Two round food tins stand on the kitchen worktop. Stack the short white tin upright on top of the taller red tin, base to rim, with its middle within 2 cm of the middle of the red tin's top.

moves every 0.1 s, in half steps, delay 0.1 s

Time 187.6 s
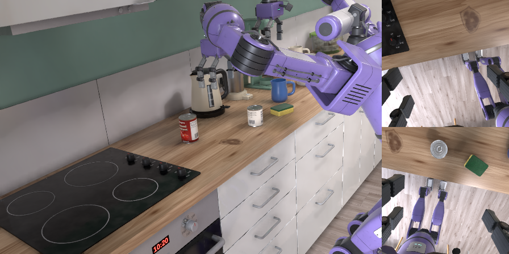C520 R576575679500600500564500577128e650534713 L516593605500600500564500577128e536555526

hold
R499510498501500502500
R496524495503500503500
R494546492508498509500
R490570488513496515500
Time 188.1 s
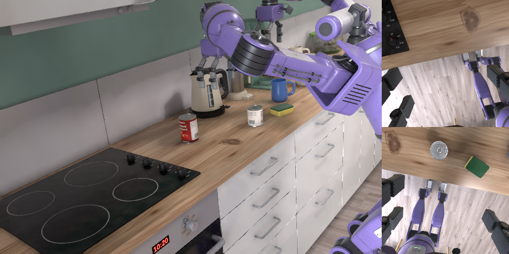C520 R575579678498600502564500577128e651535713 L516593605500600500564500577128e536555526

R489588486516494523500e513514513
R486594486520494528500e513514513
R484594487521494529500e503516510
R484596490521494529500e492518509
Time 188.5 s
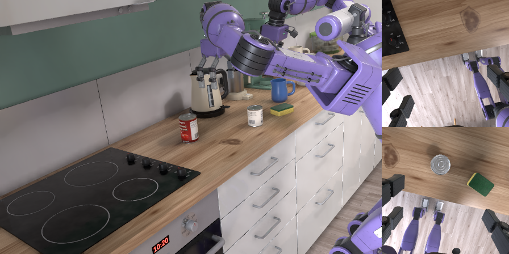C520 R573598675480597515561500579128e652538716 L516593605500600500564500577128e536555526

R482596491521494529500
R481598492521492529500
R482596497517494524500
R483584498514496520500e454536507
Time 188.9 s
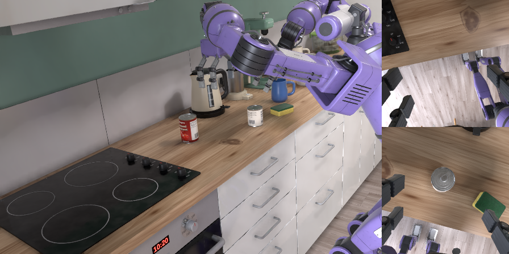C520 R569620673460587529557499582128e647543718 L516593605500600500564500577128e536555526

R486564501509496514500e464530503
R491542502
R497522503
R498508501
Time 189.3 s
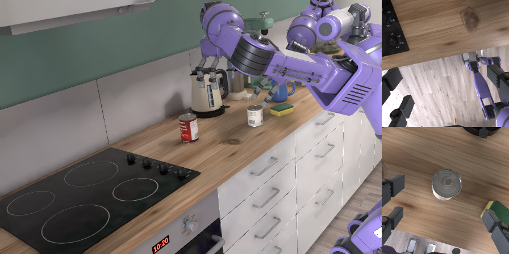C520 R566632674453582532556500583128e639550719 L516593605500600500564500577128e536555526

hold
hold
R498502501
R494510505
R489520509
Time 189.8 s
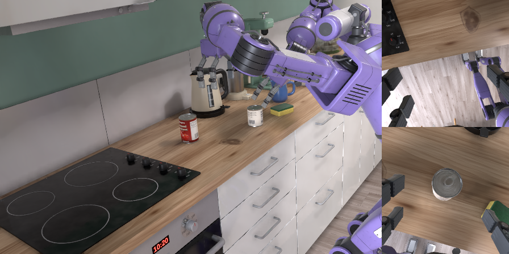C520 R566633674453582532556500583128e639551719 L516593605500600500564500577128e536555526

R480536514
R474552519
R471558521
R472554520e480532504
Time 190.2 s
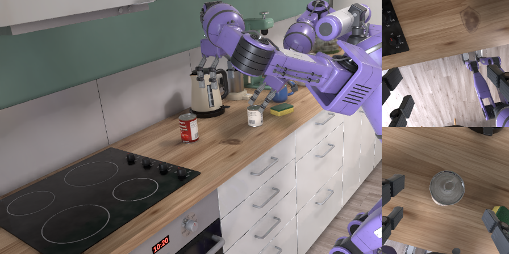C520 R562640677453582532556500583128e635556720 L516593605500600500564500577128e536555526

R477544516
R482534512
R486524509
R492516506
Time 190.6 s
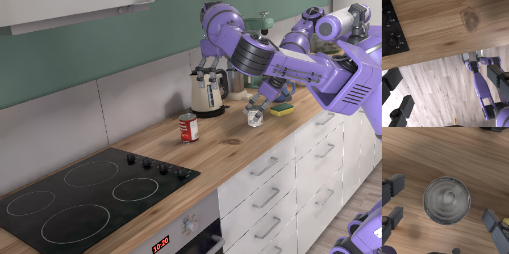C520 R557650680453582532556500583128e631563721 L516593605500600500564500577128e536555526

R497508503
hold
hold
R500498500500500500460
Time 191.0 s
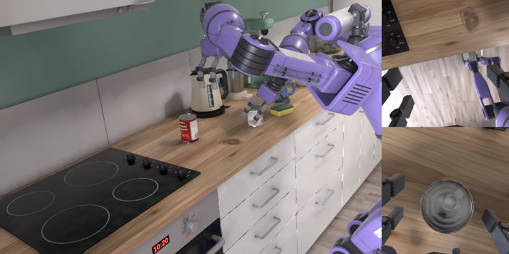C520 R555653681453582532556500583128e631565721 L516593605500600500564500577128e536555526

R500500500500500500460
R500500500500500500460
hold
hold
R500500500500500500460
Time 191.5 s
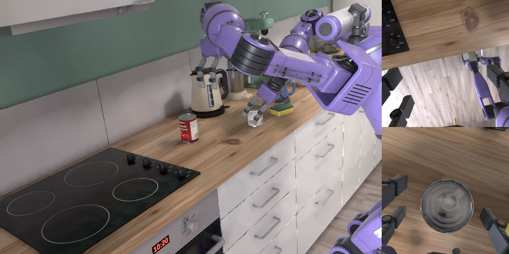C520 R555653681453582532556500583115e631565721 L516593605500600500564500577128e536555526

R500500500500500500460
R500500500500500500464
hold
hold
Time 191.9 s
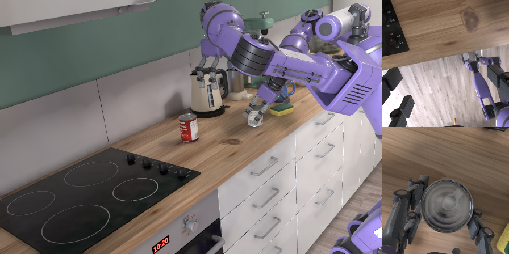C520 R556653681453582532556500583067e631565721 L516593605500600500564500577128e536555526

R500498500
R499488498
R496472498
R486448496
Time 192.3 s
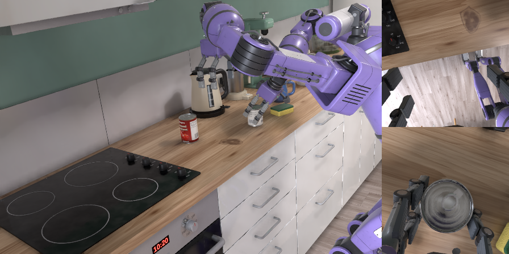C520 R555651681453582532556500583066e631564721 L516593605500600500564500577128e536555526

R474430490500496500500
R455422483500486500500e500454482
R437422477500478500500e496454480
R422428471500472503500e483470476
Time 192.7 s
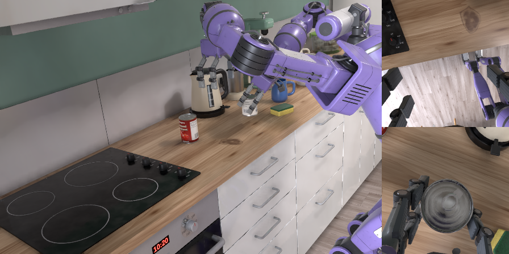C520 R548637678451582529550500587066e632556719 L516593605500600500564500577128e536555526

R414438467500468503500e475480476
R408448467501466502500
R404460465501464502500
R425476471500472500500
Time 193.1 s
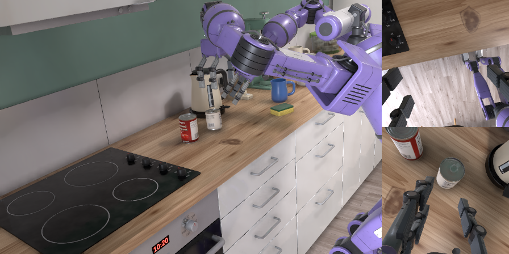C520 R528623671445582516527500596050e627551713 L516593605500600500564500577128e536555526

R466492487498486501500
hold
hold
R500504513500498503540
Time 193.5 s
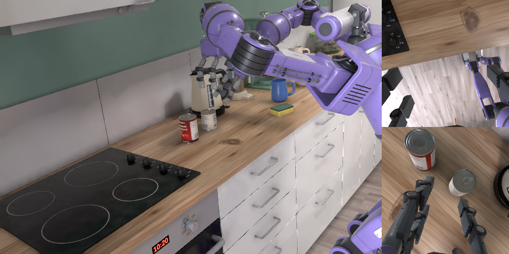C520 R521621668444582510518500598050e622552711 L516593605500600500564500577128e536555526

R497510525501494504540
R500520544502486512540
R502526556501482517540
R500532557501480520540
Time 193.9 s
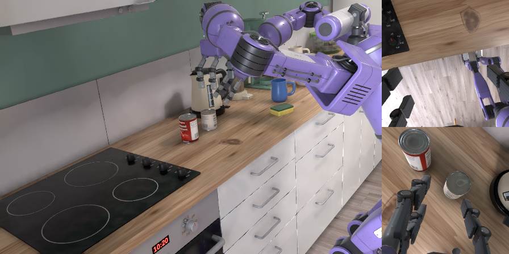C520 R521624675438578506511500599069e626555715 L516593605500600500564500577128e536555526

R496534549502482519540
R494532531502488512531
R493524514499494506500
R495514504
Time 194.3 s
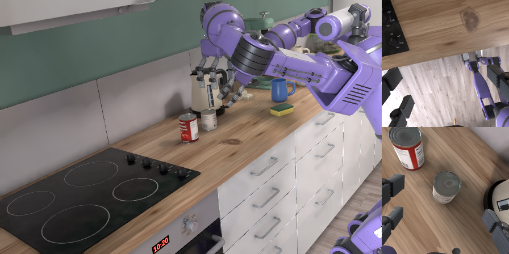C520 R520631684430571499499500600128e635564723 L516593605500600500564500577128e536555526

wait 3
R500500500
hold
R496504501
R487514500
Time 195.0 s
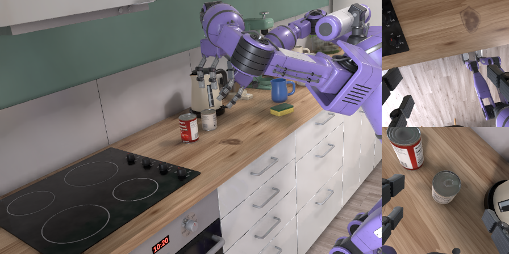C520 R520632684429571499499500600128e635565723 L516593605500600500564500577128e536555526

R476530499
R463548499e463524489
R456556500
R456556500
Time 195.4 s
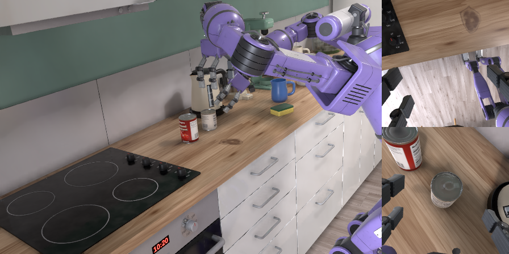C520 R515638684429571499499500600128e630569722 L516593605500600500564500577128e535555526

R462550500
R469542500
R476532499
R484520500
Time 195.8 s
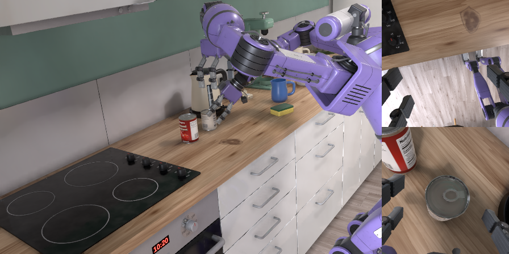C520 R506649684430571499499500600128e621576719 L516593605500600500564500577128e535555526

R491510502
hold
R500500500
hold
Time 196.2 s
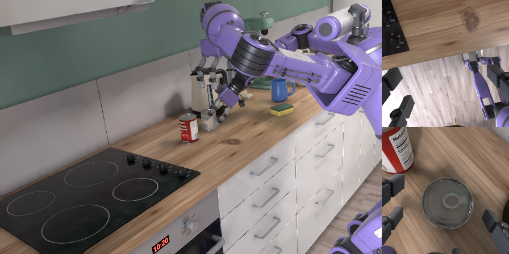C520 R504652684429571499499500600128e619579718 L516593605500600500564500577128e535555526

R500500500
R500500500500500500460
R500500500500500500460
R500500500500500500460
hold
R500500500500500500460
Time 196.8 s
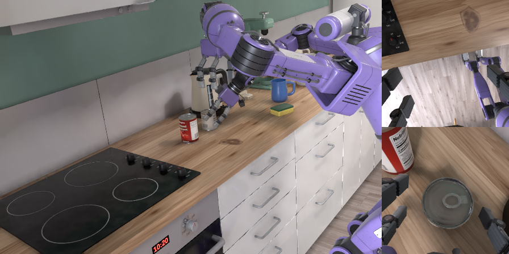C520 R504652684429571499499500600112e619579718 L516593605500600500564500577128e535555526

R500500500500500500460
R500500500500500500468
hold
hold
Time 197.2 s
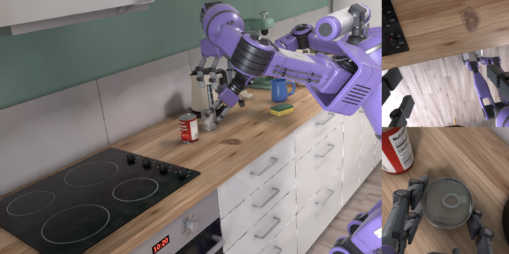C520 R504652684429571499499500600067e619579718 L516593605500600500564500577128e535555526

hold
R500494500
R500484500
R499462498
R499440498501498502500
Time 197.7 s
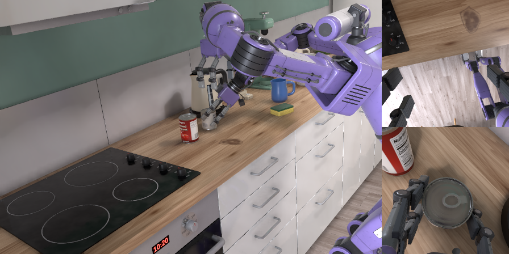C520 R504650684429571499499500600067e619578718 L516593605500600500564500577128e535555526

R499422496501496502500
R494408489500492500500e507440489
R485402479500490500500
R474406465500490500500
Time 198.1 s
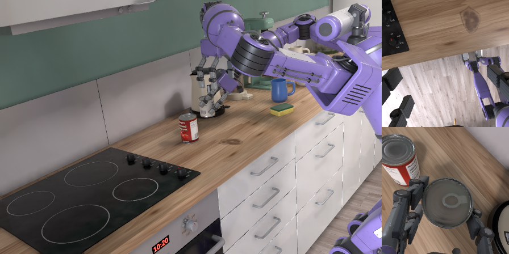C520 R503633683429571496494500600067e621568717 L516593605500600500564500577128e535555526

R463424448500488500500
R452442436500488500500
R446464425500490500500
R444482422500490503500e440500448
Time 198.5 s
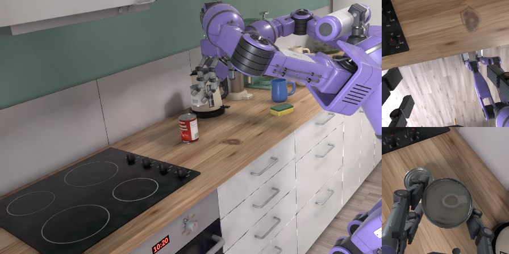C520 R494618671431571490486500599067e615561710 L516593605500600500564500577128e535555526

R450498430500492503500
R459508443500494503500
R470514460
R483514476
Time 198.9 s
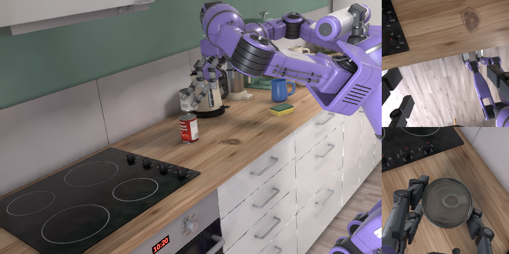C520 R483618656431571486480500598067e603563700 L516593605500600500564500577128e535555526

R493508488500500500500
hold
hold
R501498502
hold
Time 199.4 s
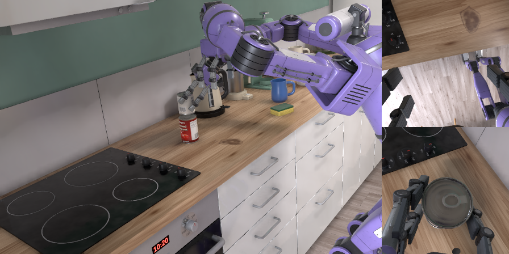C520 R482620654431571486480500598067e600565697 L516593605500600500564500577128e536555526

R500502500
R500504500
R500506500
R500506500
